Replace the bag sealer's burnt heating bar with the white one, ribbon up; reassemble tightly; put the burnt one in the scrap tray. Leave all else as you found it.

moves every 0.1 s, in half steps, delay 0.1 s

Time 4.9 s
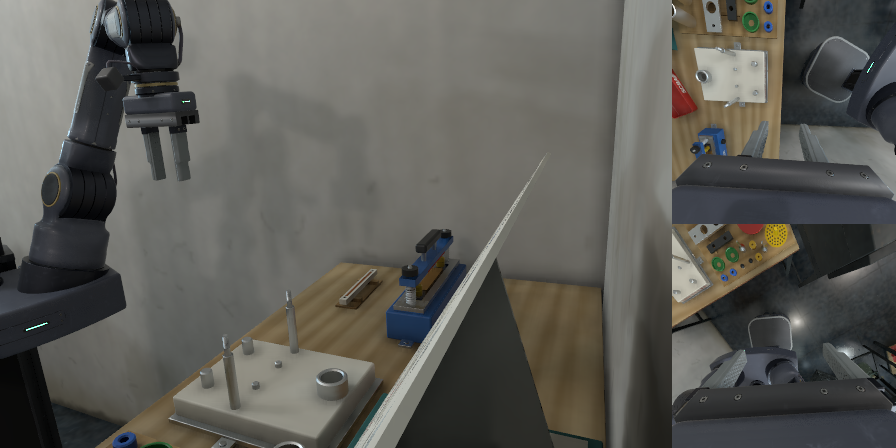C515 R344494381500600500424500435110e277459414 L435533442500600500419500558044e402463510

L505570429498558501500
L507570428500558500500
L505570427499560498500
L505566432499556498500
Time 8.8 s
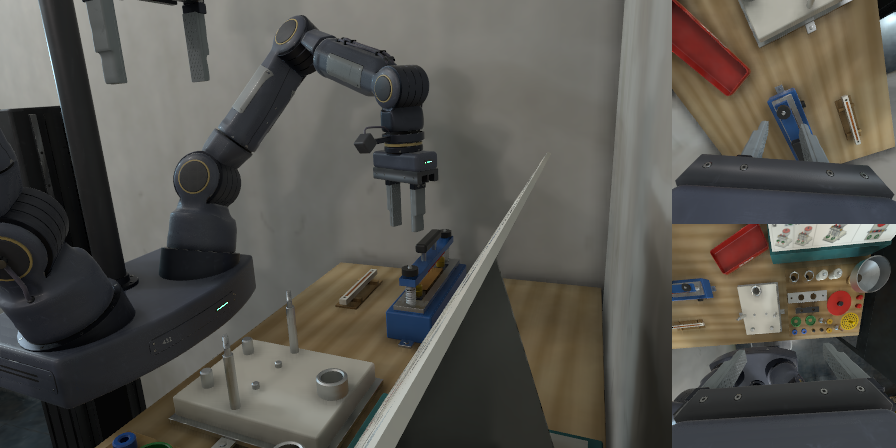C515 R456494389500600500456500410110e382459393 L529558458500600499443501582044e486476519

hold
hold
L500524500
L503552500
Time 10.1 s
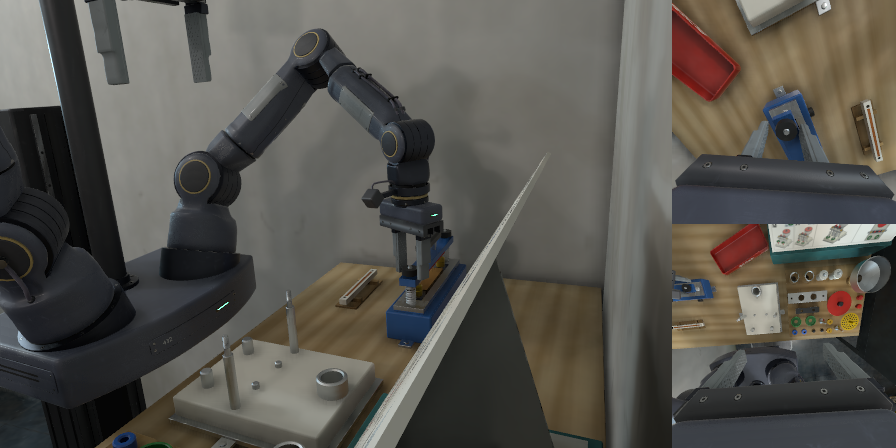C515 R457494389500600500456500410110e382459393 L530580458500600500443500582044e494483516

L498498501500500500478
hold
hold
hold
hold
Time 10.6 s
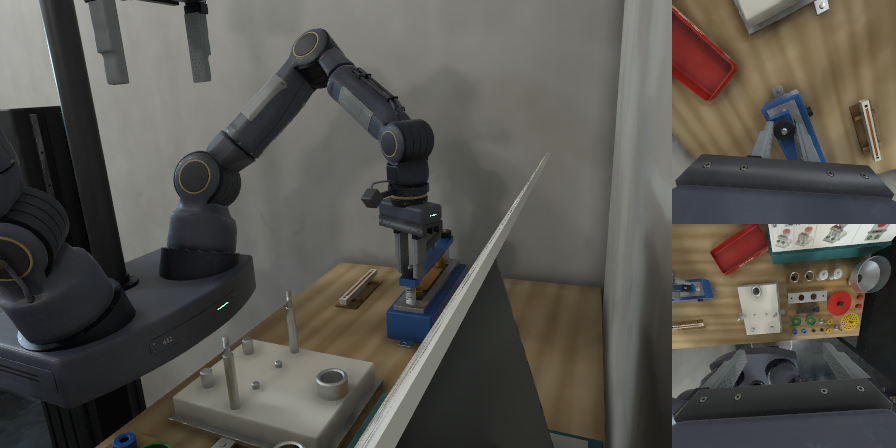C515 R457494389500600500456500410110e383459393 L530580458500600501443499582029e494483516

hold
L502498496499492498500
L502498496499454498490
L502498496499414498500
L502498496499394498500
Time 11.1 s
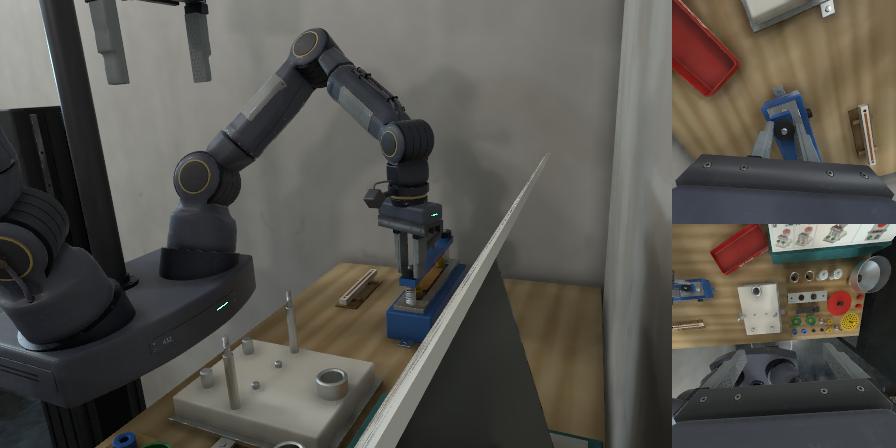C515 R457494389500600500456500410110e383459393 L530580458500600501426499567029e493481514

L503498495499390498500
L503498495499390498500
L505498493500388497500
L505498493500388497500
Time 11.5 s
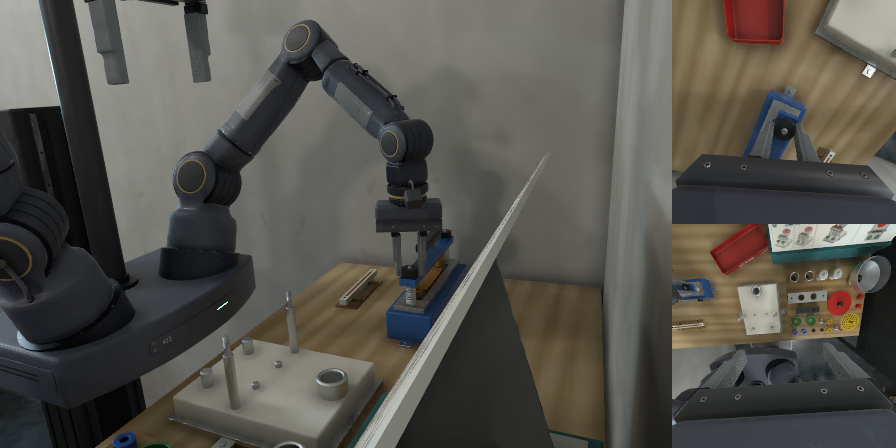C515 R457494389500600500456500410110e383459393 L529580459499600500400499502029e490479511

L507498492499390498500
L508498494498388497500e489492480
L508498494499390496500e489492480
L509498495499388496500
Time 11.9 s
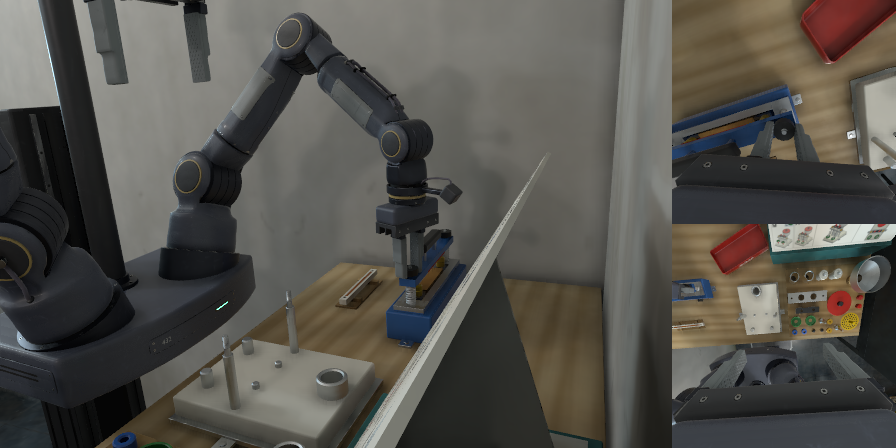C515 R457494389500600500456500410110e383459393 L529580458498600501439499421029e487476505

L509498495499390496500
R500500500 L510498497502390496500
L510498497502390496500
L512498498502388496500
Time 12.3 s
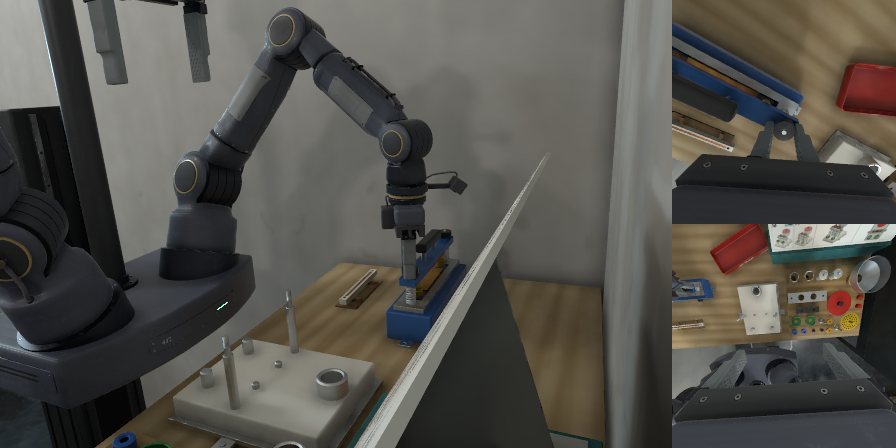C515 R457494389500600500456500410110e383459393 L529580458498600500505500400029e485474501

L510498500502388496500
L510498500502388496500
L508498501502386496500
L508498501503388498500
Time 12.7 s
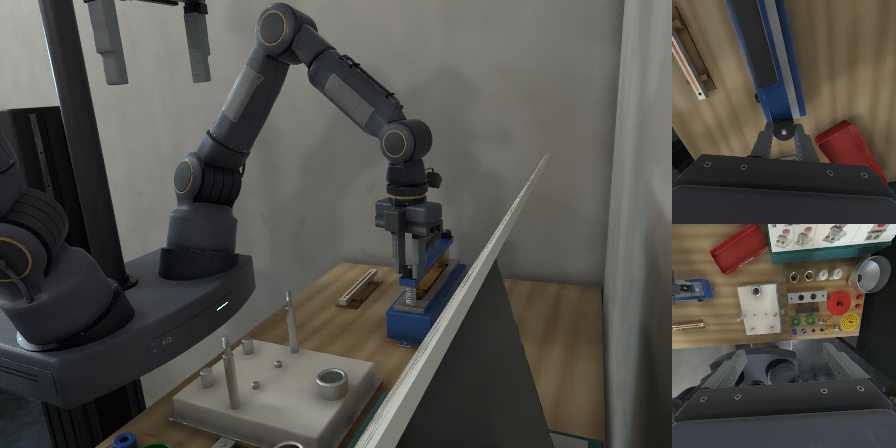C515 R457494389500600500456500410110e383459393 L529580457499600499577501436029e481472495

L507498502502390499500
L507498502502390499500
L505498503502388499500
L505498503502388499500
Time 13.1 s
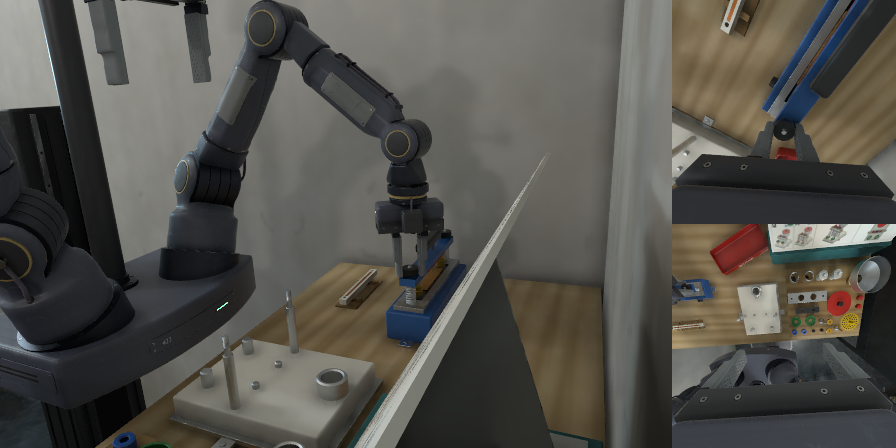C515 R457494389500600500456500410110e383459393 L529580457499600500599501513029e477471487

L504498502502398499510e486502470
L504498502502436499500
L502498503502476499500
hold
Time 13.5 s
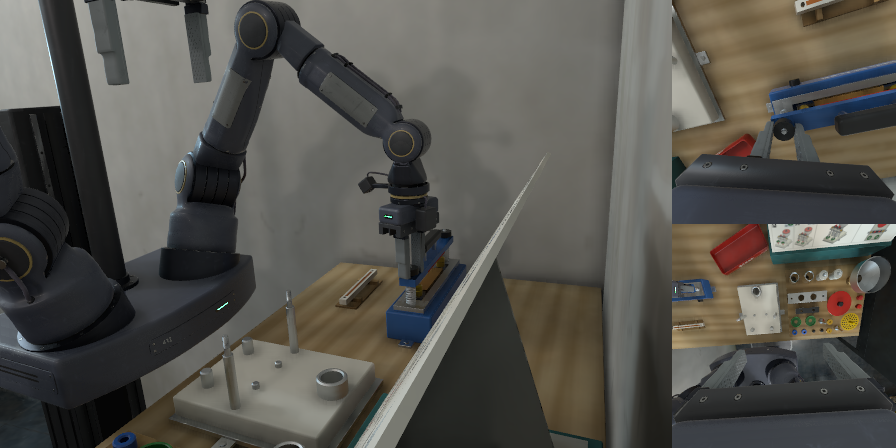C515 R457494389500600500456500410110e383459393 L530580457499600500569501573029e474472482

L498498501500506500500
L497498500500546500500
L498498501500586500500
L500498503500604500500
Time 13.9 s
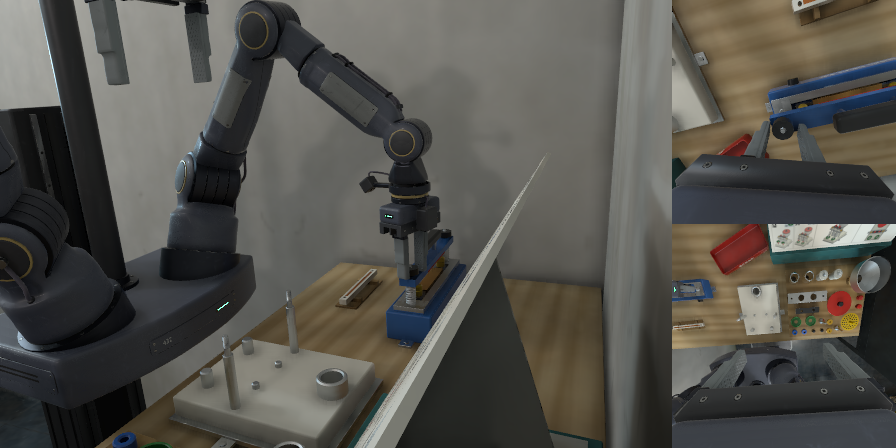C515 R457494389500600500456500410110e383459393 L530580457500600500577500563039e475472483

L498498501499610498500
L498498501499612498500
L498498501500610500500
L498498501500610500500
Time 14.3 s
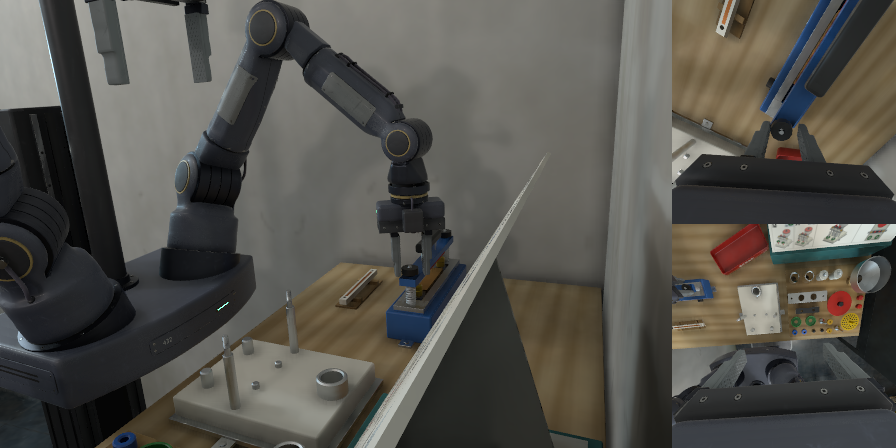C515 R457494389500600500456500410110e383459393 L530580458500600500599500489039e478471490

L498500501500608500500
L498500501500608500500
L498498501500610500500
L498498501500608500500
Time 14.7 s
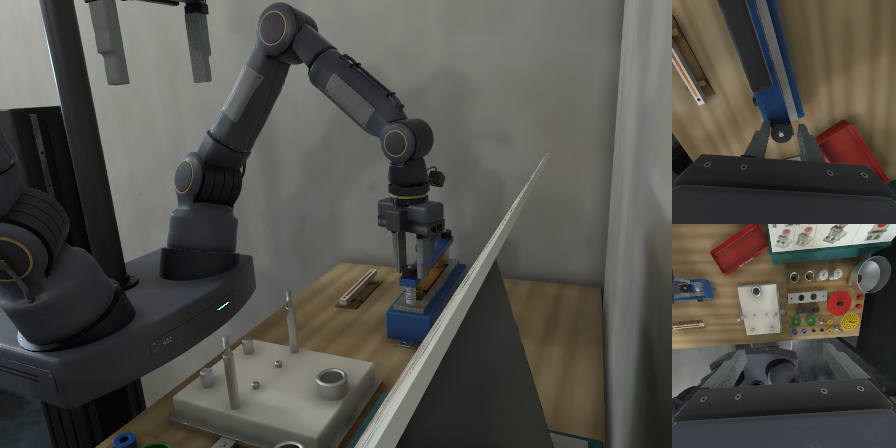C515 R457494389500600500456500410110e383459393 L530580458500600500559500419039e482473496

L498498501501610502500
L498498501500608500500
L498498501500610500500
L497500502500608500500
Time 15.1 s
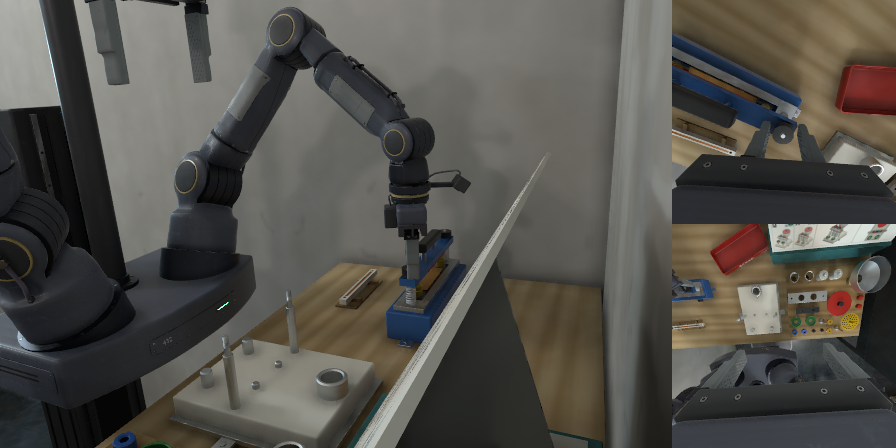C515 R457494389500600500456500410110e383459393 L530580458500600500481500402039e485474502

L497500500500610500500e520516528
L497498500500610500500
L498498501500610500500
L498498501500610500500
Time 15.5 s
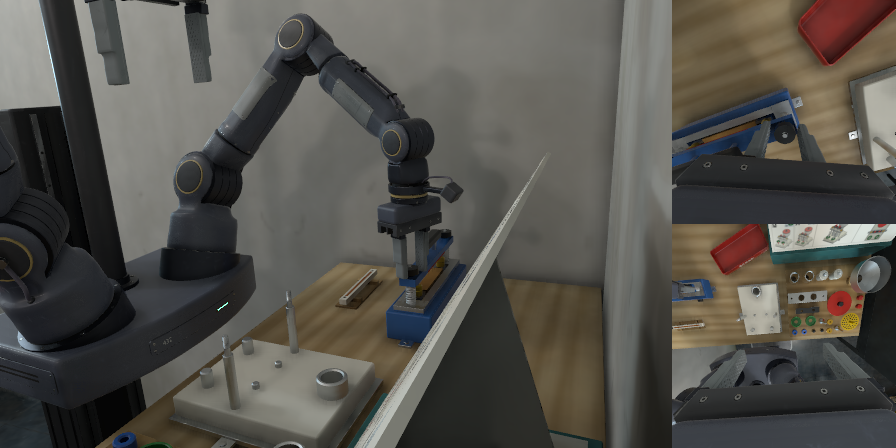C515 R457494389500600500456500410110e383459393 L530580458500600500415500447039e488477508

L498500501500610500500
L498498501500610500500
L498498501500610500500
L499498498500608500500
